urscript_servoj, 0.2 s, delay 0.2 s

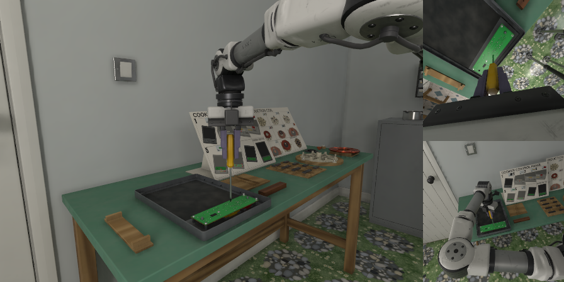R joints -60 104 90 110 76 86 17, 702 29 171, -1 0 -100, -92 -39 1, 19. Torso joints 607. Base. Camera 529 595 299, 36 -92 -16, -93 -37 -2
servoj([-1.0420, 1.8142, 1.5651, 1.9268, 1.3335, 1.4937, 0.2954])
rq_move(212)
set_torso([0.607])
set_base([0.000, 0.000, 0.0000])

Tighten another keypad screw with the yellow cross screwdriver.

servoj([-1.0143, 1.9164, 1.6107, 2.0109, 1.2644, 1.3899, -0.7245])
rq_move(233)
